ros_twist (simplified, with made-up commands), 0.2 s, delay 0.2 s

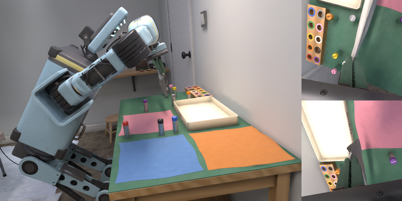R 488 -86 1018, 28 1 -96, -96 -1 -28, 2. L 489 120 1018, 28 1 -96, -96 -1 -28, 2. Base. Camera 359 -1109 1178, 6 96 -27, 99 -9 -11

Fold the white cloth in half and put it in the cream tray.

right_twist: {linear: {x: 0.076, y: -0.153, z: 0.000}, angular: {x: 0.01, y: -0.15, z: 0.01}}
right_gripper: {position: 0.002}
left_twist: {linear: {x: 0.074, y: -0.148, z: -0.007}, angular: {x: 0.01, y: -0.13, z: 0.00}}
left_gripper: {position: 0.002}
cmd_vel: {linear: {x: 0.000, y: 0.000}, angular: {z: 0.00}}
